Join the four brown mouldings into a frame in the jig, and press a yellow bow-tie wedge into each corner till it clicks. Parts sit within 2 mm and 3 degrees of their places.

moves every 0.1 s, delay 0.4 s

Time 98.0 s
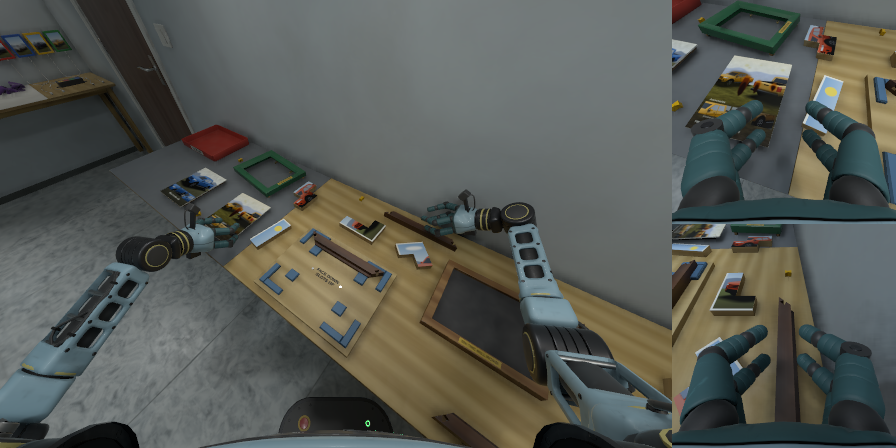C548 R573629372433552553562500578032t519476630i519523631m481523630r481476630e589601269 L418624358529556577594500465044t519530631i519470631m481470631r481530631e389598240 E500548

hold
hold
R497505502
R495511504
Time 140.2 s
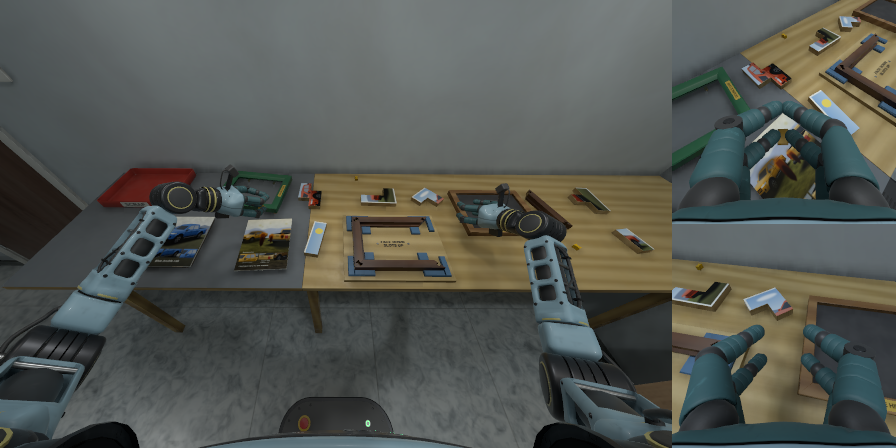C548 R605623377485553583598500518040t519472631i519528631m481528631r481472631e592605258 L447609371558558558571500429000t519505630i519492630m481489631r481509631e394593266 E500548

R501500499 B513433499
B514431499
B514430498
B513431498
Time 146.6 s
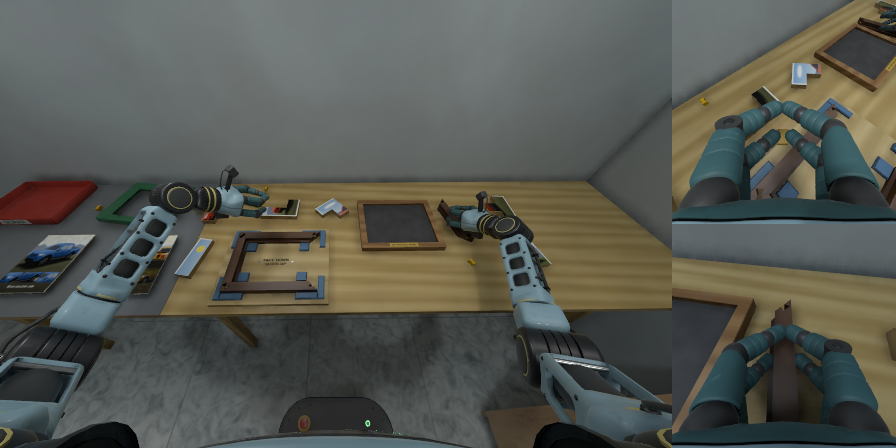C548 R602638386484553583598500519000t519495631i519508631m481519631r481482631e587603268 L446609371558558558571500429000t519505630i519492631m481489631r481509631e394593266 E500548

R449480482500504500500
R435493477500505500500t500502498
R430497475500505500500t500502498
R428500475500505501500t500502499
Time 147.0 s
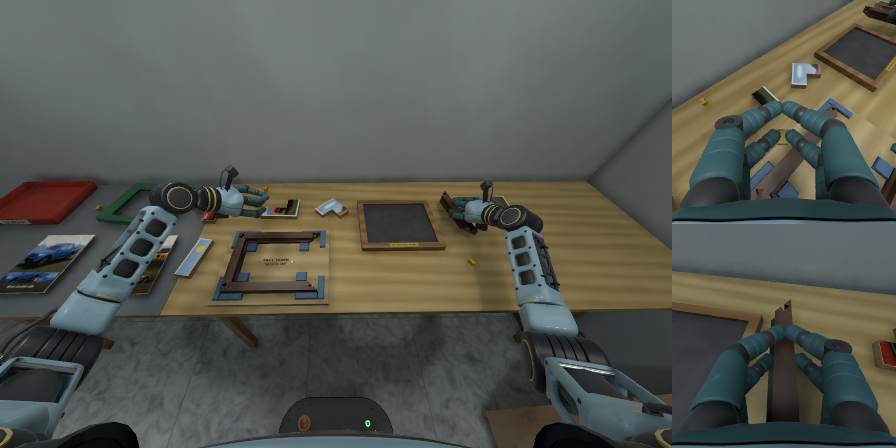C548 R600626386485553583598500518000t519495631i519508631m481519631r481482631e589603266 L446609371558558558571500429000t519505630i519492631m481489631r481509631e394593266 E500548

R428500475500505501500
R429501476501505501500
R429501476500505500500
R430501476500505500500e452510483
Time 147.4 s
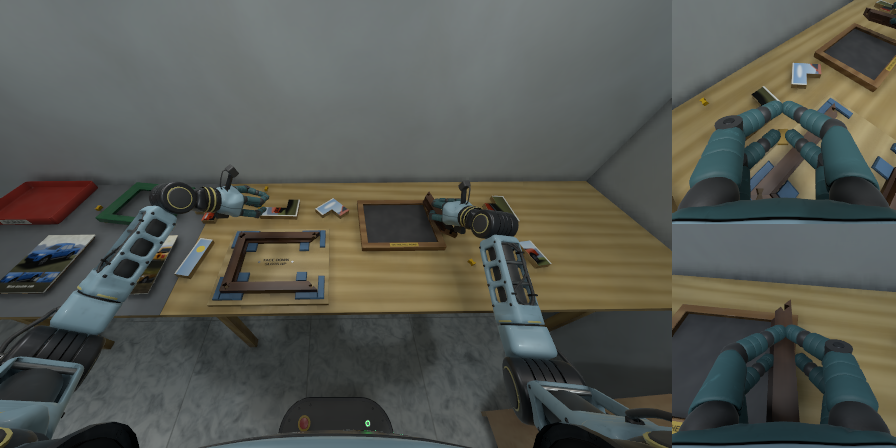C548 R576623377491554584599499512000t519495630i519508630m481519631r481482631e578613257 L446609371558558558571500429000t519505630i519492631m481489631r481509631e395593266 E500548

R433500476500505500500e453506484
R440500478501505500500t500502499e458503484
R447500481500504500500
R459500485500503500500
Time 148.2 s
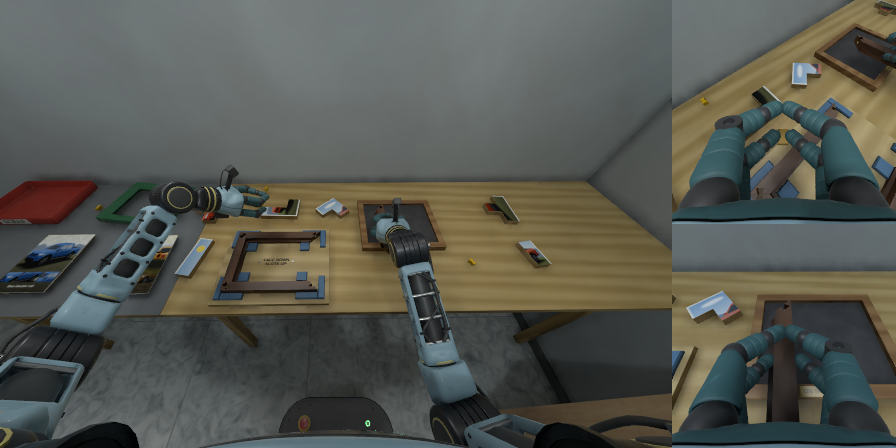C548 R534624364500553585600499500000t519495631i519508630m481519631r481482631e551619246 L446609371558558558571500429000t519505630i519492631m481489631r481509631e395593267 E500548

hold
hold
hold
hold
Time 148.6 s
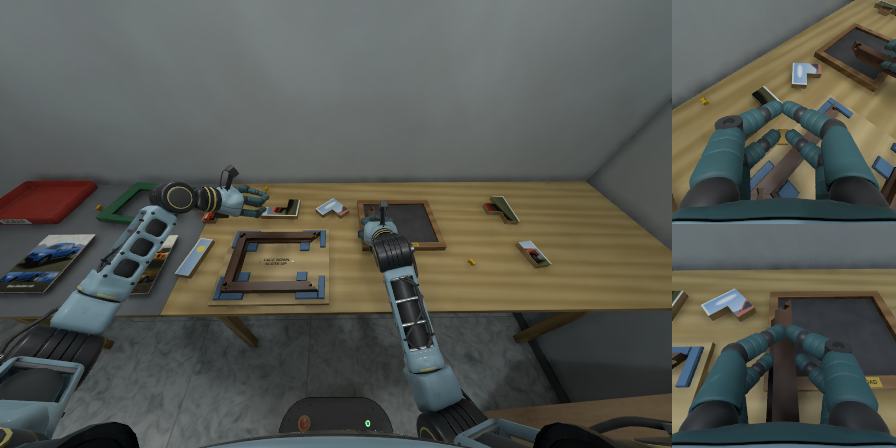C548 R528624362501553585600499499000t519495631i519508630m481519631r481482631e545618244 L446609371558558558571500429000t519505630i519492631m481489631r481509631e395593267 E500548

R502499499
Ri500497498
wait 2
Ri500497499
Re508501503
Re513501505
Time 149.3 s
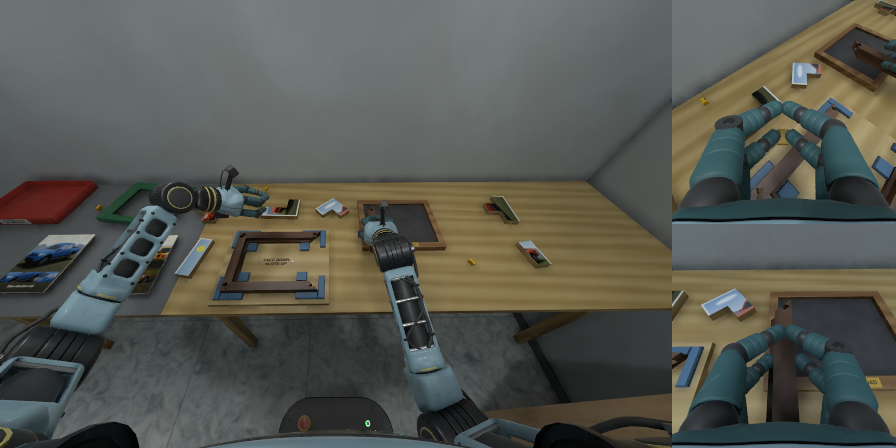C548 R528624362501553585600499500000t519495631i519508630m481519631r481482631e545618244 L446609371558558558571500429000t519505630i519492631m481489631r481509631e395593267 E500548

hold
hold
R501500499
hold
hold
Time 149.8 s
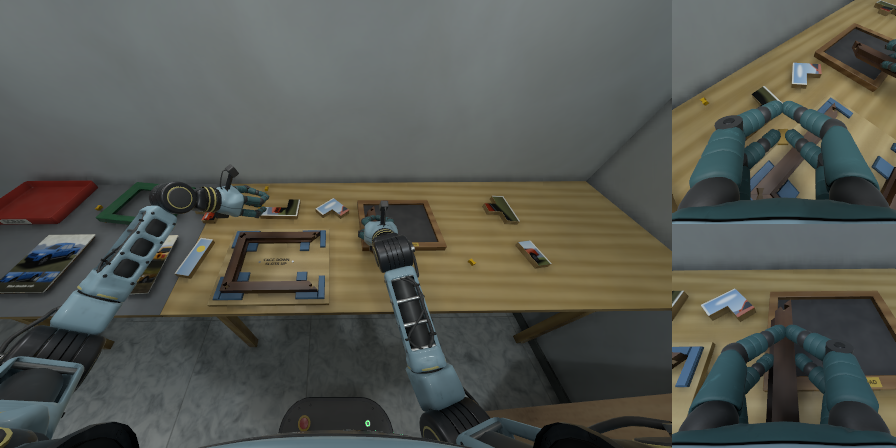C548 R528624362501553585600499499000t519495630i519508630m481519631r481482631e547619245 L446609371558558558571500429000t519505630i519492631m481489631r481509631e395593267 E500548

B499503500
B494513501
B488527501
B482540502
B478549502
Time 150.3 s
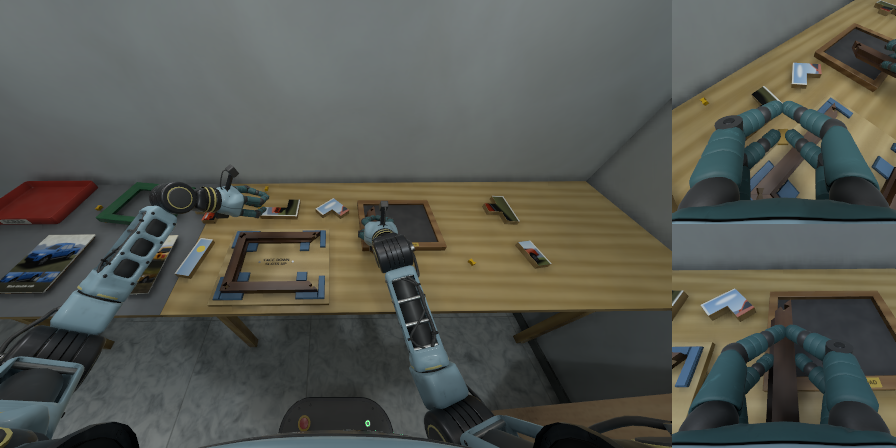C548 R528624362501553585600499499000t519495630i519508630m481519631r481482631e548619245 L446609371558558558571500429000t519505630i519492631m481489631r481509631e395593267 E500548

B475555503
B475556503
Ri500496498 B476553503
B479546502
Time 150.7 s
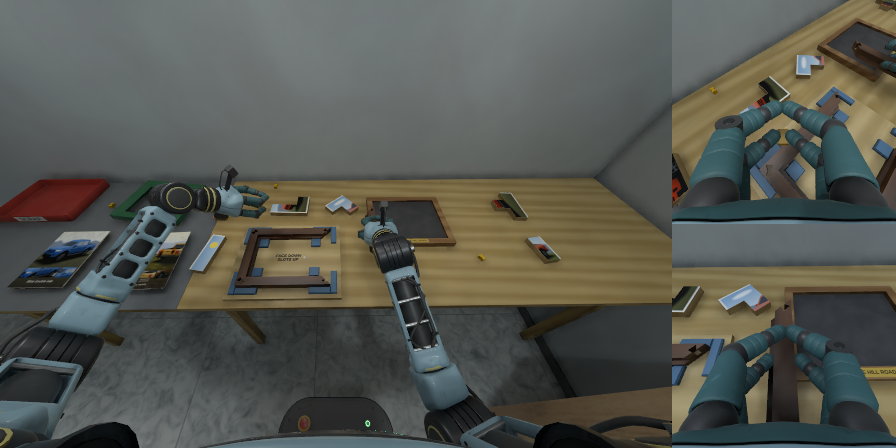C548 R527624361500553585600500500000t519495630i519508630m481519631r481482631e550619246 L445609370557558558571500429000t519505630i519492631m481489631r481509631e396593267 E500548

B484536501
Ri500496499 B490522501
hold
hold
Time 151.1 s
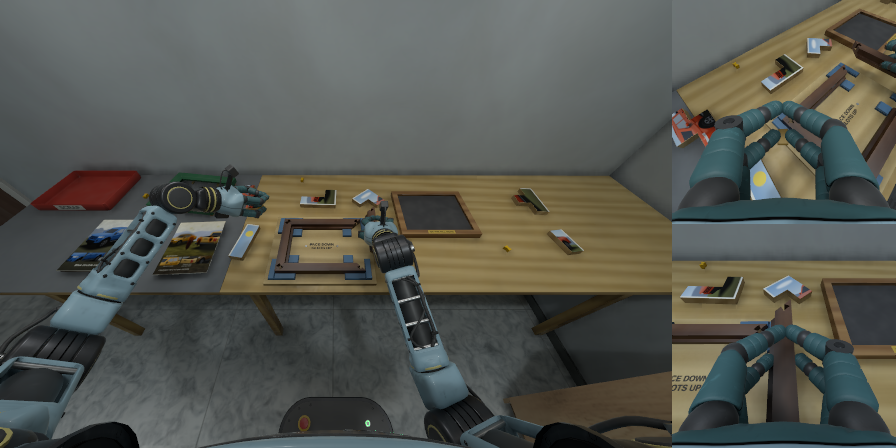C548 R528624362501553585600499499000t519495630i519508630m481519631r481482631e552619246 L446609371558558558571500429000t519505630i519492631m481489631r481509631e398593268 E500548

hold
hold
hold
hold
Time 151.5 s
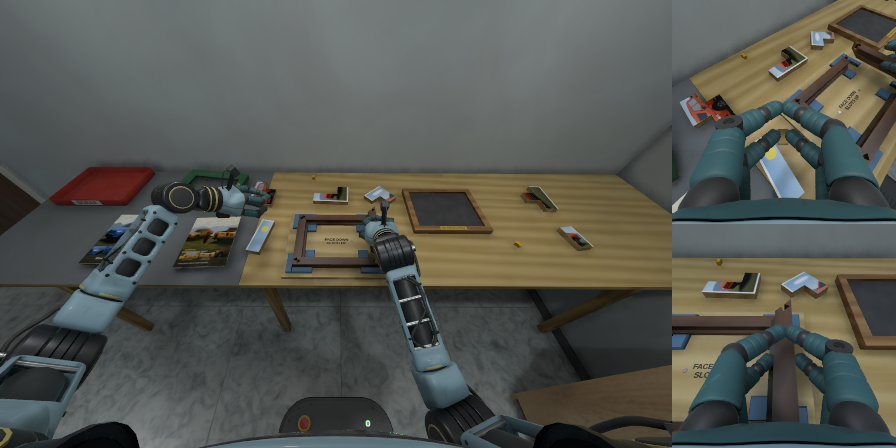C548 R529624362501553585600499499000t519495630i519508630m481519631r481482631e549619246 L447609371558558558571500429000t519505630i519492631m481489631r481509631e396593267 E500548

hold
hold
hold
hold
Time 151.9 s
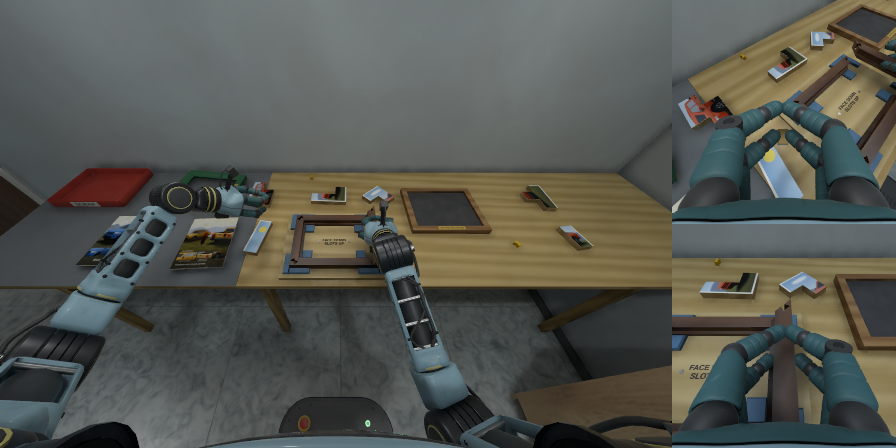C548 R528624362501553585600499499000t519495630i519508630m481519631r481482631e549619245 L446609371558558558571500429000t519505630i519492631m481489631r481509631e395593267 E500548

hold
R500505499
R500511499
R501512499
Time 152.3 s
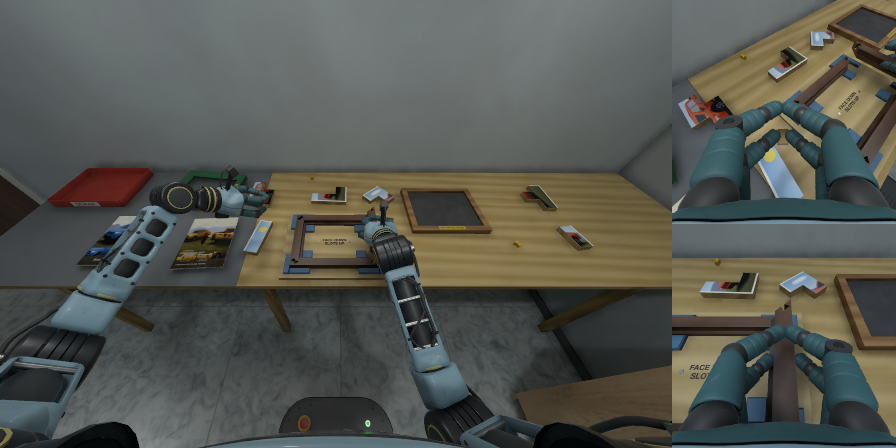C548 R528624362501553585600500499000t519495630i519508630m481519631r481482631e548619245 L446609371558558558571500429000t519505630i519492631m481489631r481509631e395593267 E500548

R501509499
hold
R501502499
hold
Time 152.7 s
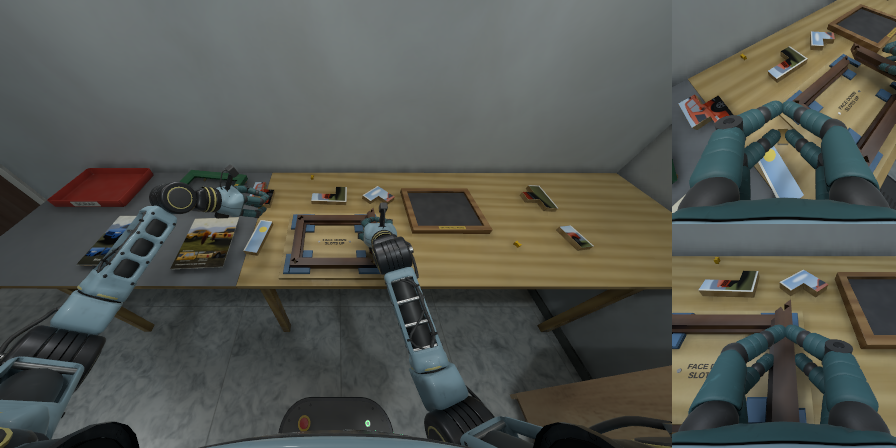C548 R528626362501553585600499499000t519495630i519508630m481519631r481482631e548619245 L446609371558558558571500429000t519505630i519492631m481489631r481509631e395593267 E500548

hold
Ri500497498
hold
hold
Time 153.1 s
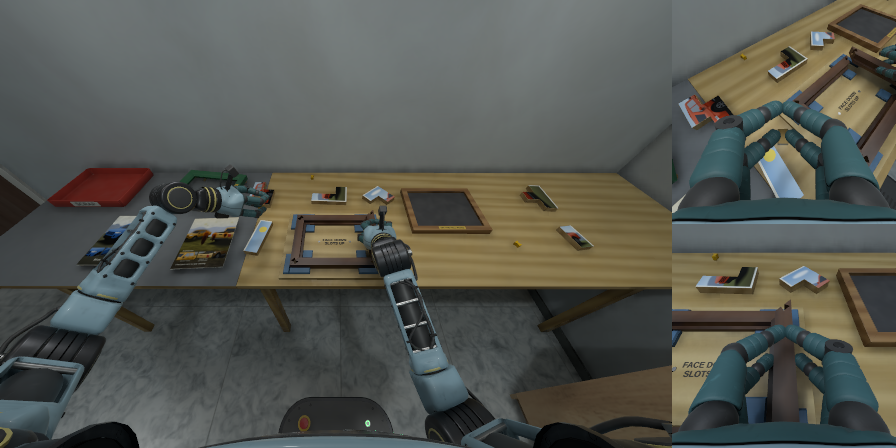C548 R528628362501553585600499499000t519495630i519508630m481519631r481482631e548619244 L446609371558558558571500429000t519505630i519492631m481489631r481509631e395593267 E500548

R500503499502501501500i500497499
R499507499502502501500
R499510499502502501500
R499510499
R500508499
R500507499
R500507499
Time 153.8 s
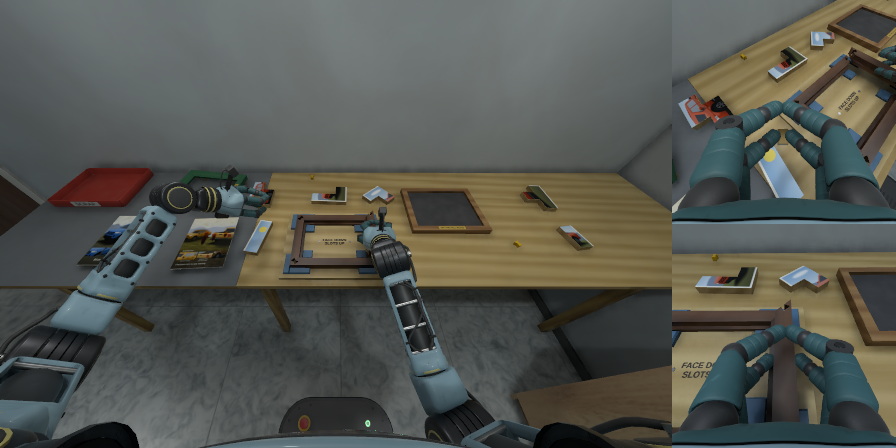C548 R528629362501552585600500499000t519495630i519508630m481519631r481482631e548619243 L446609371558558558571500429000t519505630i519492631m481489631r481509631e395593267 E500548

R501507499
R501506499
R501505498i500496499
R500504498
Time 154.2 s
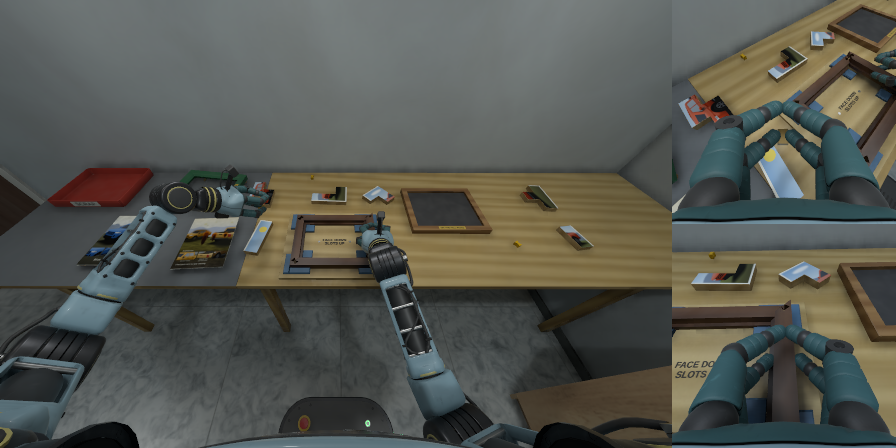C548 R527633362502551586600500498000t519495630i519508630m481519631r481482631e547619242 L446609371558558558571500429000t519505630i519492631m481489631r481509631e395593267 E500548

R501502497
R501502499
R501502500
hold
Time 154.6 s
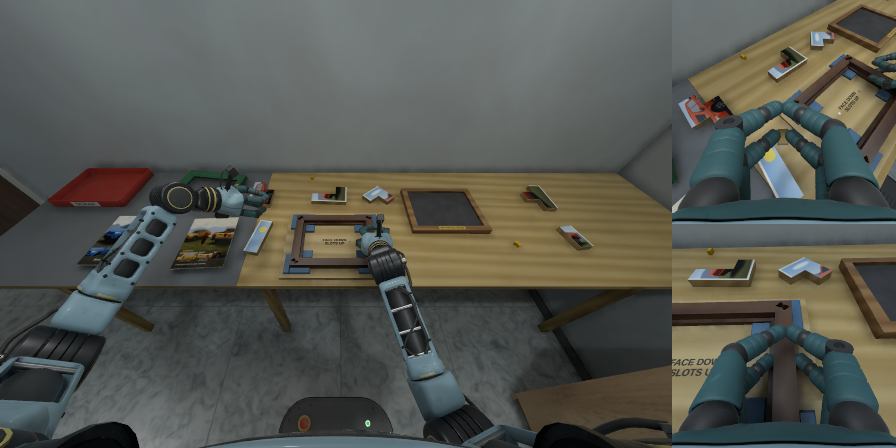C548 R527635362502551586600500498000t519495630i519508630m481519631r481482631e547619242 L446609371558558558571500429000t519505630i519492631m481489631r481509631e395593267 E500548

hold
hold
Rt500500499i500498499m500495499r500504499
Rt500491501i500506500m500499499r500501500
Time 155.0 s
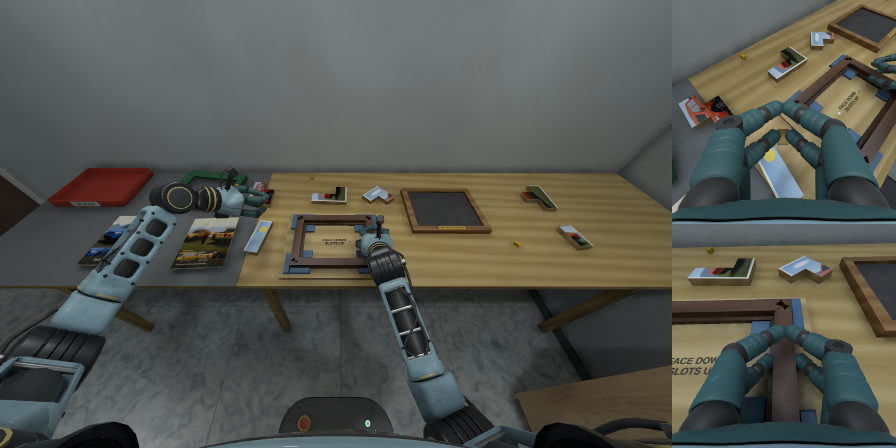C548 R527636362502551586600500498000t519495630i519508631m481519631r481482631e547619242 L446609371558558558571500429000t519505630i519492631m481489631r481509631e395593267 E500548

Rt500483501i500515501m500503500r500496500
Rt500481501i500517501m500505500r500494501 Li500504498
Rt500487500r500494500
R501500500i500507500r500494501
Rr500495500
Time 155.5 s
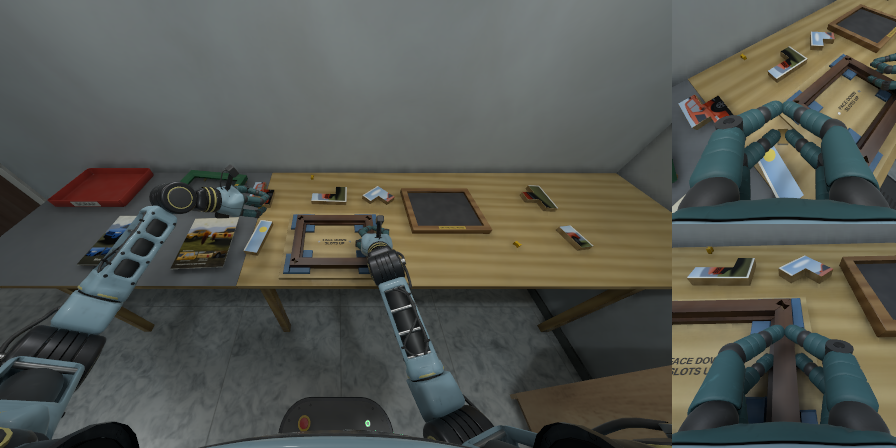C548 R527636362502551586600501498008t519488631i519512631m481520631r481481631e547619242 L446609371558558558571500429000t519505630i519492631m481489631r481509631e395593267 E500548

hold
Rt500501500i500499500r500499500 Li500503499
Rr500501500
Rr500502500
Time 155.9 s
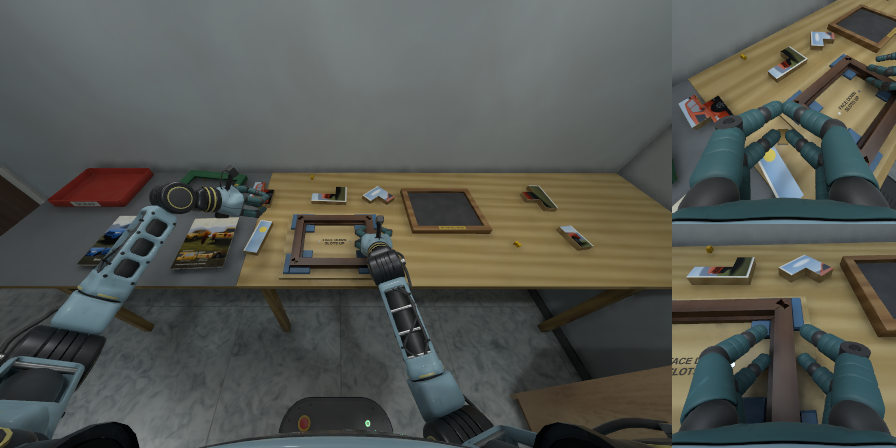C548 R527636362502552586600500498034t519475631i519525631m481524631r481475631e547619242 L446609371558558558571500429000t519505630i519492630m481489631r481509631e395593267 E500548

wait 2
R501486499t500494500i500506500m500506500r500495500
R504474499e503500506
R518464498e511501507
R536465497e522502506
R557476497e534502501
R570488496e543501497
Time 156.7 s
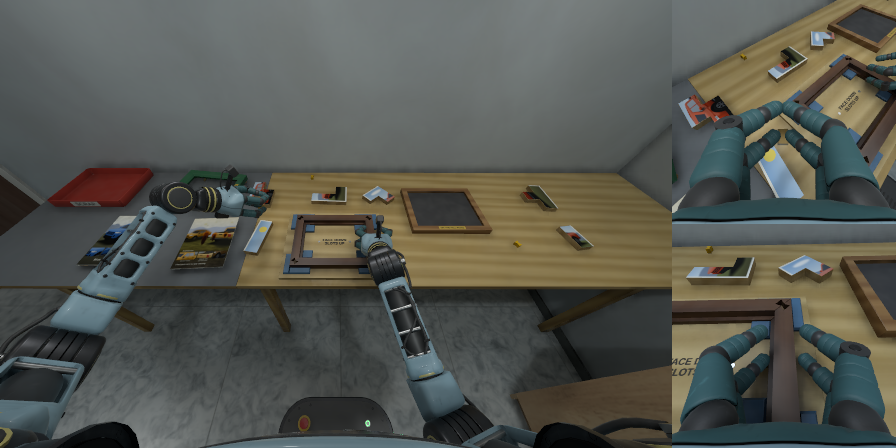C548 R527634362502551586600500498036t519474631i519526631m481526631r481474631e547619242 L446609371558558558571500429000t519505630i519492630m481489631r481509631e395593267 E500548

R578497496e548499493
R579499495e550497492
R579499495e550493492
R579499495500500499500
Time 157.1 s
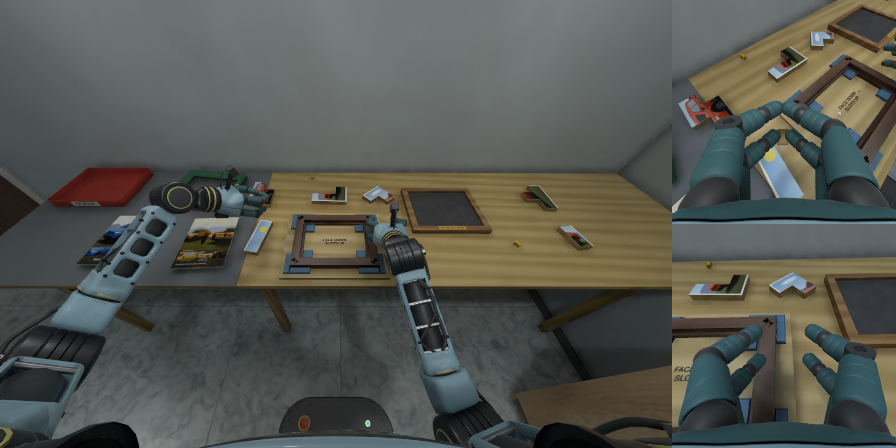C548 R537624362502552586600501498044t519470631i519530631m481530631r481471631e553619243 L446609371558558558571500429000t519505630i519492630m481489631r481509631e395593267 E500548

R580499495
R580500495
R579500495500500500500
R579500495
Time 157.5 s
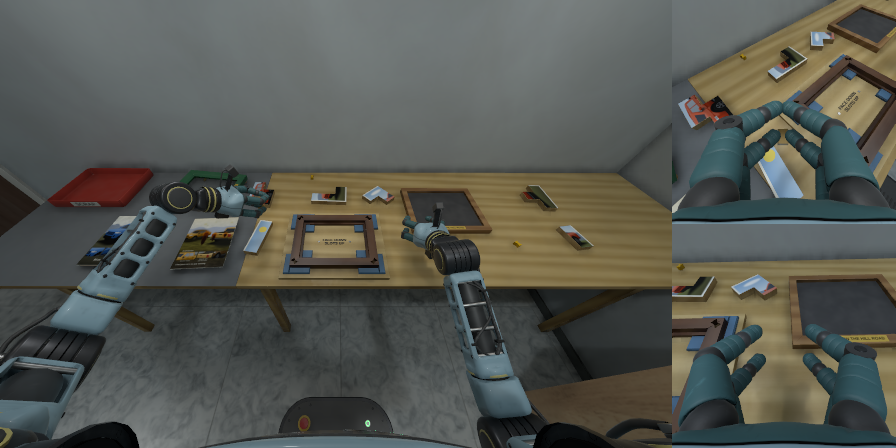C548 R567624360501552586600501498044t519470631i519530631m481530631r481470631e574618239 L446609371558558558571500429000t519505630i519492630m481489631r481509631e395593267 E500548

R579499495e542476496
R579499495
R579499496
R578500495
